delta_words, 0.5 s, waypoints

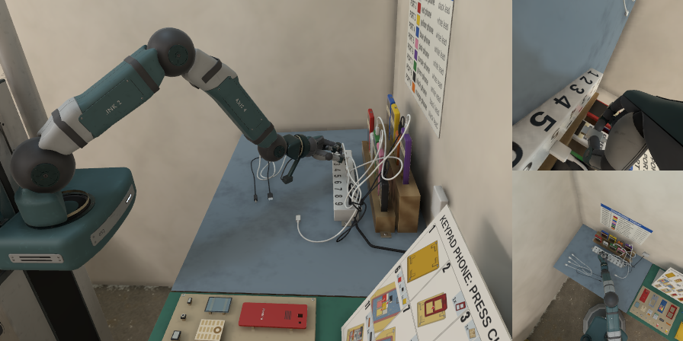R 201 526 1049, 93 33 -16, 17 2 99, 4, tips 18 33 107, 19 58 109, 7 45 62. Base. Camera 606, -5 46 89, 99 11 0

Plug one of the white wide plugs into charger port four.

R right 5 down 14 near 1 tipaway 0 close 4t502519488i504480486m500500500 B500500500
